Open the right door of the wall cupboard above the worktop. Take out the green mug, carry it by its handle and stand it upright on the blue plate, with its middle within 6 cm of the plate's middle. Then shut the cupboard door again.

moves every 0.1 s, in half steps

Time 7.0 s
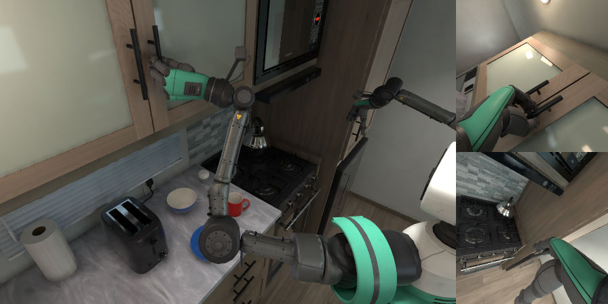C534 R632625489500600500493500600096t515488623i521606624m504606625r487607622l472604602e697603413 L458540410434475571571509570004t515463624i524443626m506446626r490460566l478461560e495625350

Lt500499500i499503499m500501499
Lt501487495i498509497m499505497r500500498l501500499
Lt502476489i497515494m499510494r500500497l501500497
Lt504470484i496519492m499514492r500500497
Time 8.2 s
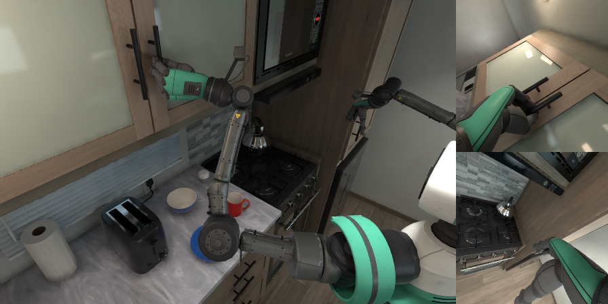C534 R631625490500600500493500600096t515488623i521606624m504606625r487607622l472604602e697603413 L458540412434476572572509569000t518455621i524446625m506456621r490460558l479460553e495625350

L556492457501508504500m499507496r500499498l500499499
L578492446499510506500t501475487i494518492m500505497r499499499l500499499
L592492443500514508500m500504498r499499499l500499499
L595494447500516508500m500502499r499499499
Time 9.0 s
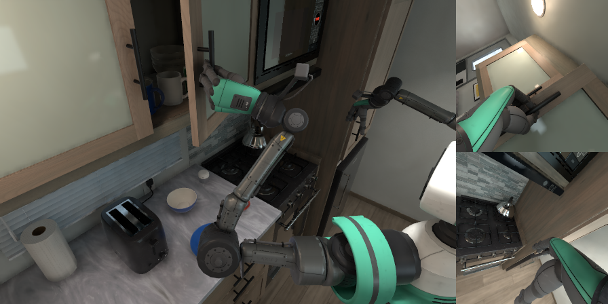C534 R632625489500600500492500600096t515488623i521606624m504606625r487607622l472604602e697603413 L491540398451472583582516554000t517454621i523447625m505459620r490457556l478459551e494625342

L569494477501512504500t504476487m500504497e503486514
L557494481501510504500t503476487
L534496486i496519491
Lm500503498
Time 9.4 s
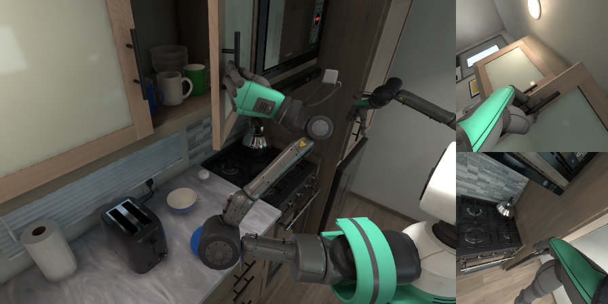C534 R632625489500600500493500600096t515488623i521606624m504606625r487607622l472604602e697603413 L503540395457471585585518549000t516453621i523447625m505460619r490457556l478459551e495623345

Lt504476487
Lt505476487
Lt503482491i498515494m500502499
L500496492t501494497i499505498m500501499
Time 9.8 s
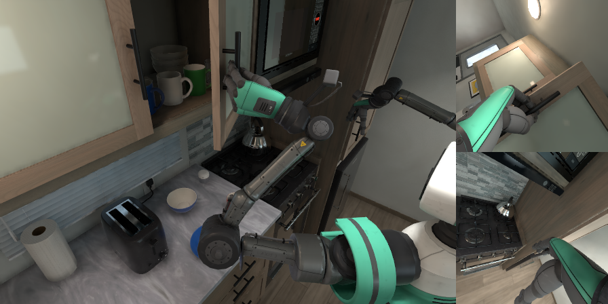C534 R632625489500600500493500600096t515488623i521606624m504606625r487607622l472604602e697603413 L503540395457471585585518549000t516454621i524447625m505460619r490457556l478459551e495623345

Lt500501500i499500500m500499500
Lt499501500i498499500
Lt500501500i499498500m500498500
Lt500502500i499498500m500497501
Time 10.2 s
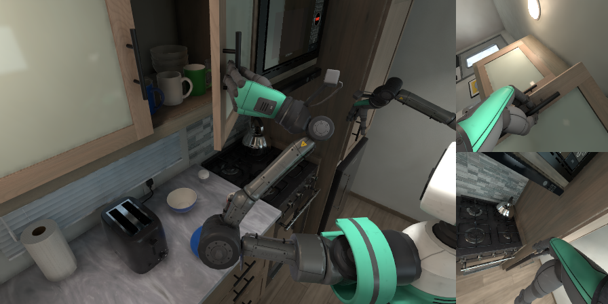C534 R632625489500600500493500600096t515488623i521606624m504606625r487607622l472604602e697603413 L503539395457471585585518549000t517456622i522444626m505459619r490457556l478459551e495623345

Lt499506501i500494500m500490502r500501501l500501501
Lt498514502i500491499m500480505r500501502l501502503
Lt498514502i501491499m500481505r500502506l501502505
Lt499510502i501494500m501485504r500501504
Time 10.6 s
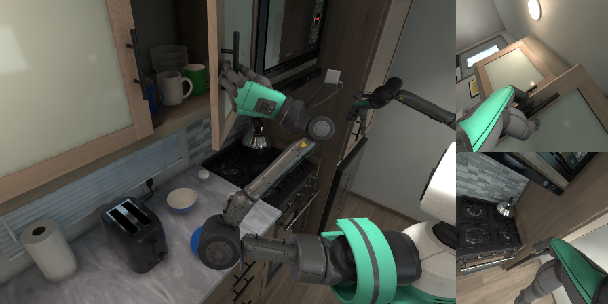C534 R632625489500600500492500600096t515488623i521606624m504606625r487607622l472604602e697603413 L503539394457471585585518549016t515469623i523435625m505440623r490459560l479461555e495623345

Lt500505501m501492502
Lr500502503l500500502
Lt500503500i501499500m500497501r500502503
L505502497t500503500i500498500m500497501r500501503l500500502
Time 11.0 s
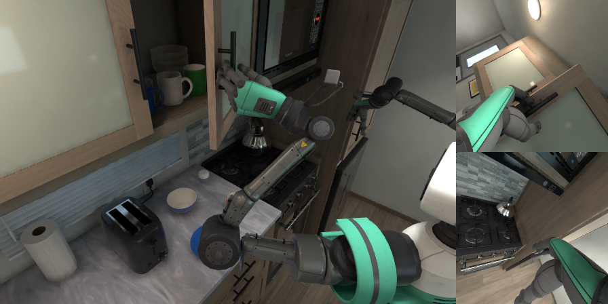C534 R632625489500600500493500600096t515488623i521606624m504606625r487607622l472604602e697603413 L503539394457471585585518549025t515473624i524433625m506434625r490461564l478461557e495623345

L510504488i500498500l500500502
L519510465i500499500r500499501
L523516444498500500500r500499501
L502518424493498504500r500499501l501500501
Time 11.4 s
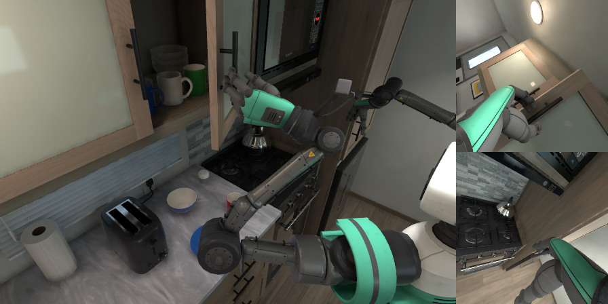C534 R632625489500600500493500600096t515488623i521606624m504606625r487607622l472604602e697603413 L506542386457472586585519549028t515474624i524432625m506432626r490460565l478461559e494623343

L470516417485498507500t500499500i500501500m500501500r500500501
L438520434483506506500
L424528461484514499500
L428538489488522490500
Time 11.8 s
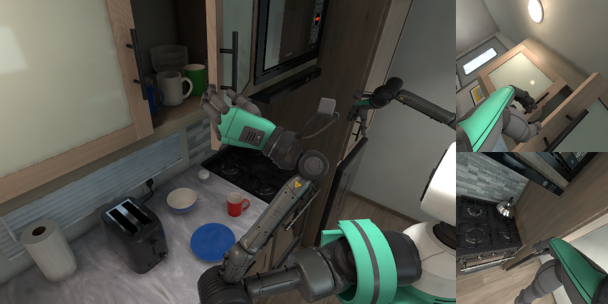C534 R632625488500600500492500600096t515488623i521606624m504606625r487607622l472604602e697603413 L494547375462481591587525542026t515473624i524432625m506433626r490460566l479461560e497634320

L439546513490528484500
L446550524491532479500
L448550526491532479500
L447550522491532479500
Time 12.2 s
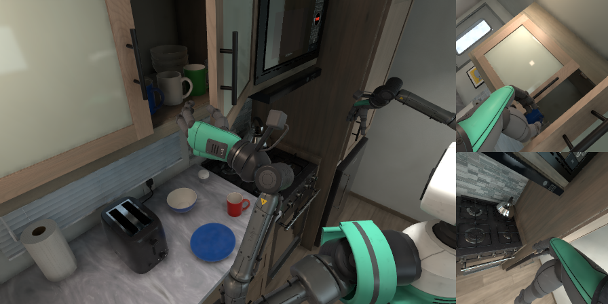C534 R632625489500600500493500600096t515488623i521606624m504606625r487607622l472604602e697603413 L484558380481491598597514520026t515473624i524433625m506433626r490460566l479461560e502644309

L445550520491532479500e512536489
L445550520492532481500
L448550524492532481500
L455552530492532481500
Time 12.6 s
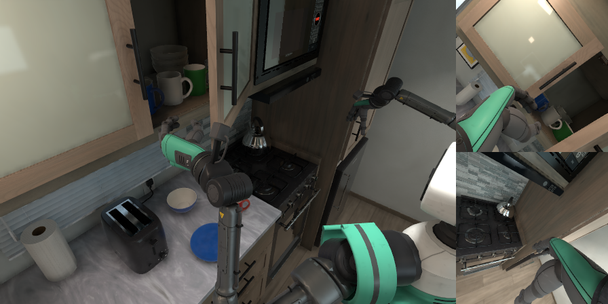C534 R632625489500600500492500600096t515488623i521606624m504606625r487607622l472604602e697603413 L473569384504497600600501496026t515473624i524433625m506433626r490460566l479461560e504650307

L470548541493532485500
L499544560494534491500
L522540575495534495500
L531534575498530498500
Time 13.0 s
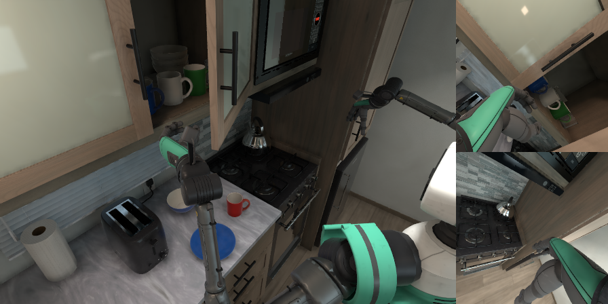C534 R632625489500600500493500600096t515488623i521606624m504606625r487607622l472604602e697603413 L475578397528500596596494472026t515473624i524433625m506433626r490460566l479461560e504652307

L528526563498524500500
L516516535498516500500e494502511
L506506511e497504507
L502500500500500500500e499504504
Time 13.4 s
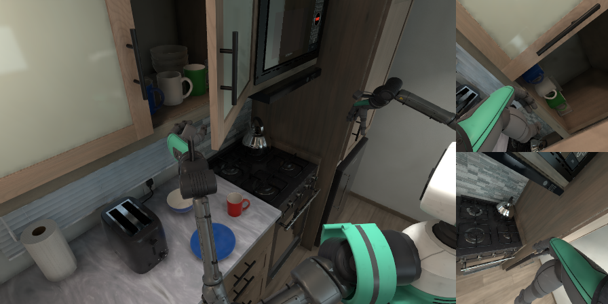C534 R632625489500600500493500600096t515488623i521606624m504606625r487607622l472604602e697603413 L478581404537501593593494463026t515473624i524433625m506433626r490460566l479461560e503652309

hold
hold
L517500494
L535500492
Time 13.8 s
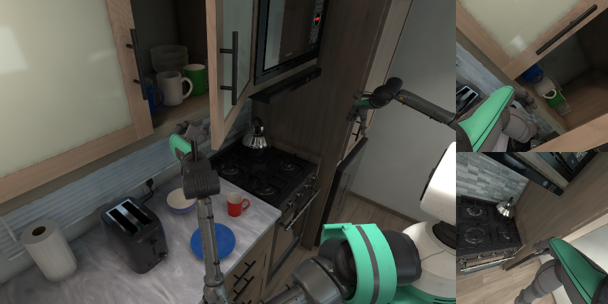C534 R632625489500600500493500600096t515488623i521606624m504606625r487607622l472604602e697603413 L480581403536501593593494464026t515473624i524433625m506433626r490460566l479461560e504653309

L548498494496504501500
L557496498490510502500
L574496502484514503500
L588496508481516506500
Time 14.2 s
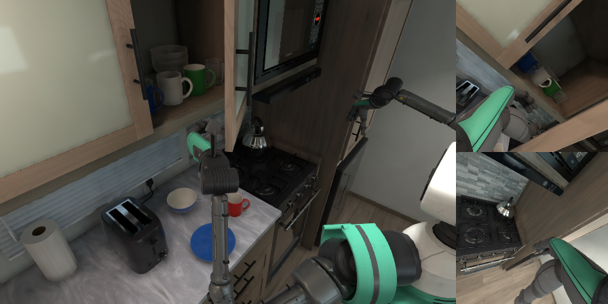C534 R632625489500600500493500600096t515488623i521606624m504606625r487607622l472604602e697603413 L494581403543509590590492458026t515473624i524433625m506433626r490460566l479461560e503651309

L597496514481518506500e481472527
L602496519481518508500t500501500e477468538
L602494525481518508500
L601496531481518508500
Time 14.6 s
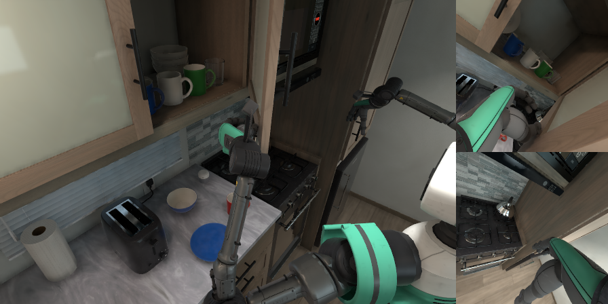C534 R632625489500600500493500600096t515488623i521606624m504606625r487607622l472604602e697603413 L515581407553523582585490448026t515473624i524433625m506433626r490460566l479461560e499645315

L598496538481516506500
L596496545483514506500
L593496551485512505500
L590498556489510505500
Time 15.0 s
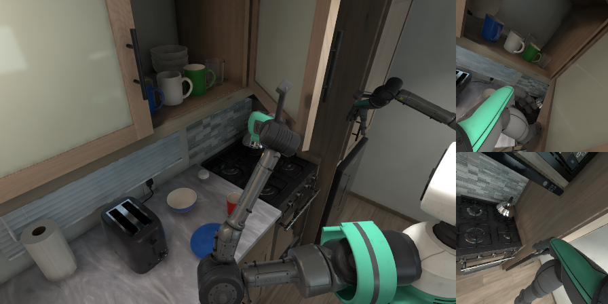C534 R632625489500600500493500600096t515488623i521606624m504606625r487607622l472604602e697603413 L535581416559535573580487442026t515474624i524433625m506433626r490460566l479461560e495633328

L587498561491506504500
L584498566494502501500
L579498573496500499500
L574498576497496497500e514452583
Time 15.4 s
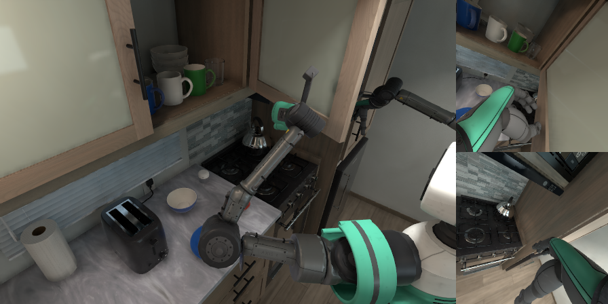C534 R632625489500600500493500600096t515488623i521606624m504606625r487607622l472604602e697603413 L552581430560538570579485441026t515474624i524433625m506433626r490460566l479461560e495622346

L567500582501492494500
L561500583504490491500
L552502581506488490500
L543502575508486490500
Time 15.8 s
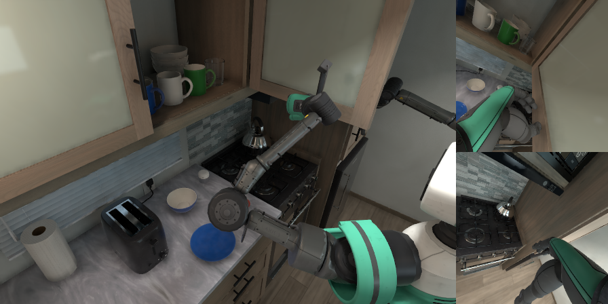C534 R632625489500600500493500600096t515488623i521606624m504606625r487607622l472604602e697603413 L564581447556533576583482447026t515474624i524433625m506433626r490460566l479461560e500614362

L530500563508488490500
L521500551507490492500
L513500540505490493500
L509500531505492495500
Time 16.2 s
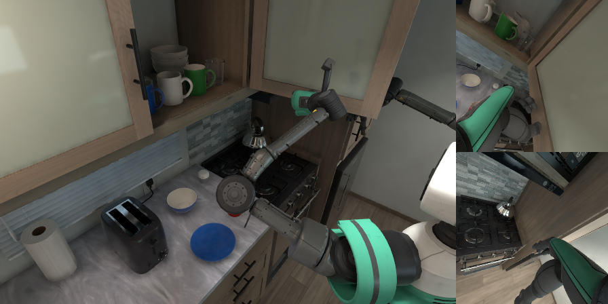C534 R632625489500600500493500600096t515488623i521606624m504606625r487607622l472604602e697603413 L568581458552527581585479452026t515474624i524433625m506433626r490460566l479461560e505611371

L504500518
hold
hold
hold
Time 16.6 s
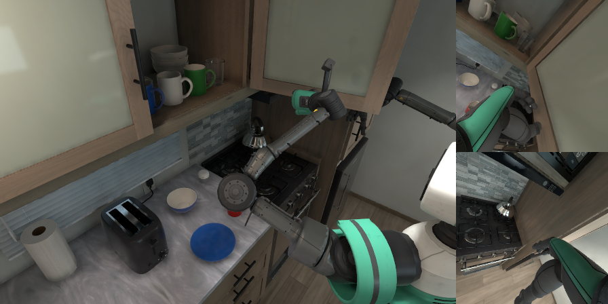C534 R632625489500600500493500600096t515488623i521606624m504606625r487607622l472604602e697603413 L568581459551526582586479453026t515474624i524433625m506433626r490460566l479461560e505611373

hold
hold
L466496501501484504500t500502500i500498500m500498500e498492490
L431492503502470510500t500503500i500497500m500497500
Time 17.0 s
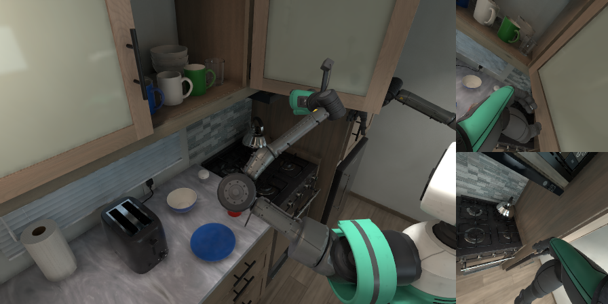C534 R632625489500600500493500600096t515488623i521606624m504606625r487607622l472604602e697603413 L563580460545527585589481459028t515475624i524432625m506432626r490460566l479461560e505610372

L414490500503464512500t500503500i500497500m500496500
L415492502501464512500t500502500i500498500
L415492504501462512500t500503500i500497500m500497500
L415492506503462512500
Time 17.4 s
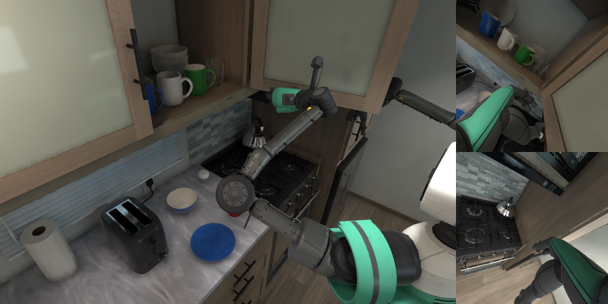C534 R632625489500600500493500600096t515488623i521606624m504606625r487607622l472604602e697603413 L544579461519528594598490483035t515478624i524428625m506428626r490460566l479461560e504610370

L416494508503462512500t500504500i500497500m500497500e499496496
L419494512503462512500e502492500
L420494517503462512500
L424496527503462512500
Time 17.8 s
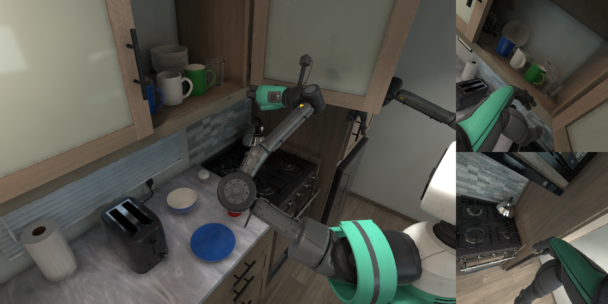C534 R632625489500600500492500600096t515488623i521606624m504606625r487607622l472604602e697603413 L526578464491527596599498510041t515481624i524426625m506426626r490460566l479461560e505609370

L426500535503462512500
L426500537503462512500
L427498539503462512500
L427498539503462512500e525488529
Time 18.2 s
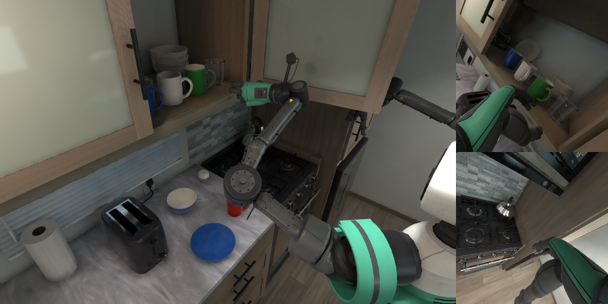C534 R632625489500600500493500600096t515488623i521606624m504606625r487607622l472604602e697603413 L509577472463524590593506536041t515481624i524426625m506425626r490460566l479461560e508609376

L426500537503462514500e527488531
L430498534503466512500e528492535
L456498524502478508500e520496524
hold
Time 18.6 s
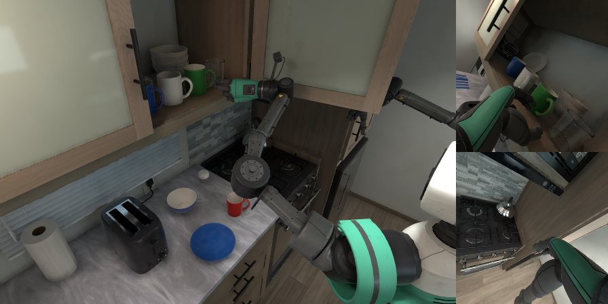C534 R632625489500600500492500600096t515488623i521606624m504606625r487607622l472604602e697603413 L497577477445520581583512554041t515481624i524426625m506425626r490460566l479461560e513607383

L500500498
hold
hold
hold
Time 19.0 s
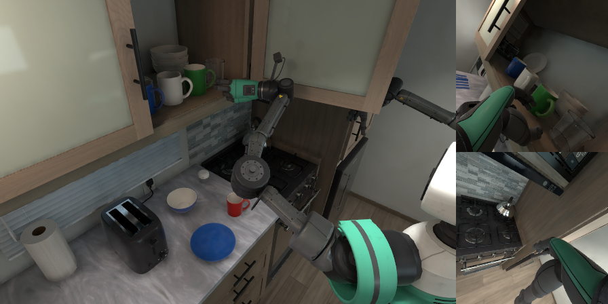C534 R632625489500600500493500600096t515488623i521606624m504606625r487607622l472604602e697603413 L497577477445520581583512554041t515481624i524426625m506425626r490460566l479461560e513607383

L487498523500498500500
L473496545
L468498550498498500500
L471498543
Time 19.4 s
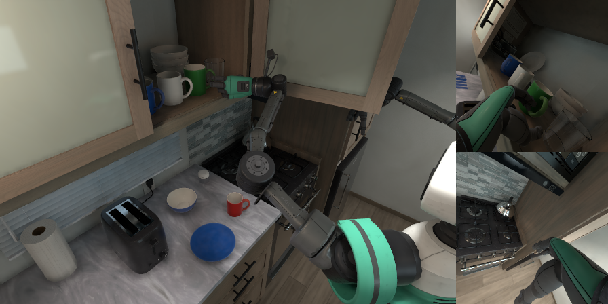C534 R632625489500600500493500600096t515488623i521606624m504606625r487607622l472604602e697603413 L492577485443520580582512555041t515481624i524426625m506425626r490460566l479461560e517606387

L477498534
L481498527t500497500i500502500m500502500
L486500513t501494500i500503500m500503499
L492498502t500498500m500503500
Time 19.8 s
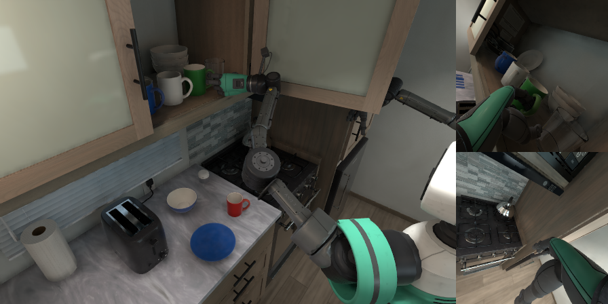C534 R632625489500600500493500600096t515488623i521606624m504606625r487607622l472604602e697603413 L488577490443520580582513555035t515477624i524428625m506428625r490460566l479461560e521606391

L493498495t500497500i500502500m500502500
L493498495t501488498i499507499m500506499r500499498l500500498
L493498495t502478494i499512497m500511496r500500497l500500497
L495498497t502476493i499513497m500512496r500500497l501500497
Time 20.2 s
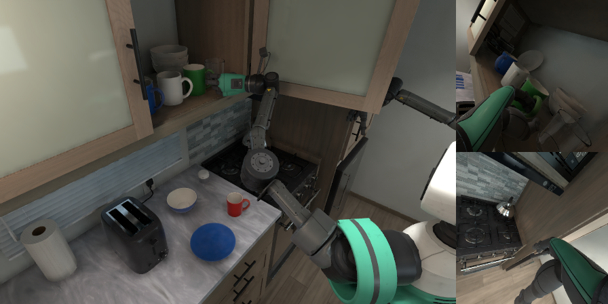C534 R632625489500600500493500600096t515488623i521606624m504606625r487607622l472604602e697603413 L487576489443520580582513555010t517462621i523438623m506437623r490460564l479461557e520606390

L498498498t502479492i499512497m500512496r500500497l501500497
L500496498t502482492i499509497m499511496r500500497
L499496496m499512495r500500497l500500498
L497496497t502480491i499509497m499514495r500500497l500500498
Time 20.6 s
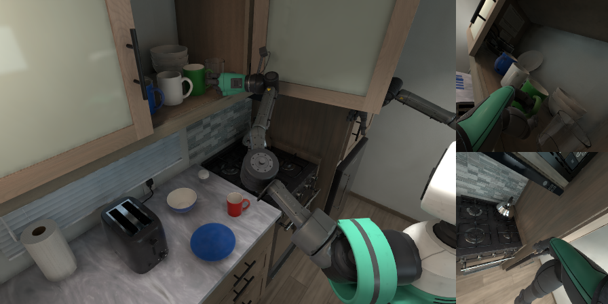C534 R632625489500600500493500600096t515488623i521606624m504606625r487607622l472604602e697603413 L487576489443520580582513555005t516459621i522442623m506438623r491460560l479461554e520606390

Lm500515495l500500498
Lt502479491i499510497r500499497l500499498
Lt502477490i499511497m499515494
L498500498
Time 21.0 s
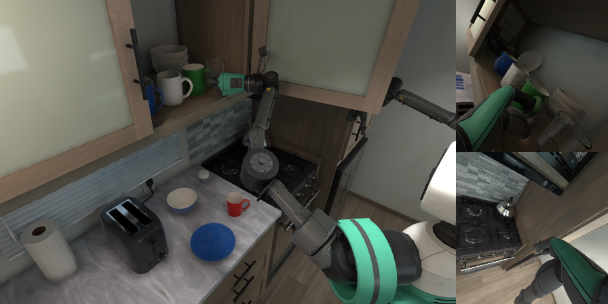C534 R632625489500600500493500600096t515488623i521606624m504606625r487607622l472604602e697603413 L486576488443520580582513555004t516460622i523443624m506439624r491459557l479460552e520606390

Lt502476489i498511496m499516493r499499499l500499499
hold
hold
Lr500498499l500499499
hold
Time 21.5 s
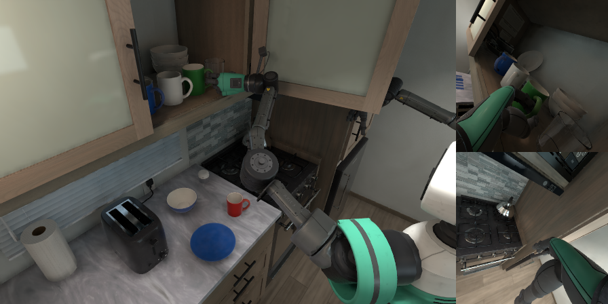C534 R632625489500600500493500600096t515488623i521606624m504606625r487607622l472604602e697603413 L486576488443520580582513555004t516460622i522443624m507439624r490458556l478459551e520606390

hold
L500498498
hold
hold
hold
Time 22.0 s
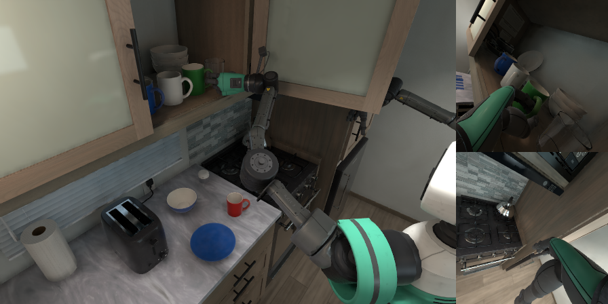C534 R632625489500600500493500600096t515488623i521606624m504606625r487607622l472604602e697603413 L486575488443520580582513555004t516460622i522443624m507439624r490457556l478458551e520606389

L501484496498500502500
L505468493497500505500e507482496
L508458492497502507500
L510458492495502507500
